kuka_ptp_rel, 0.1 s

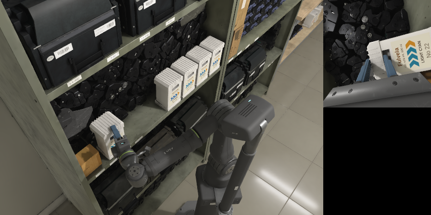R joints -119 15 84 -89 94 10, -6 507 170, 91 42 0, 0 0 -100, 38. Camera -720 352 1141, 65 -4 -76, -5 -100 0

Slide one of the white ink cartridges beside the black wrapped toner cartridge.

PTP_REL {A1 -0.01, A2 0.11, A3 0.08, A4 0.02, A5 0.01, A6 0.20}
GRIP(27.5)
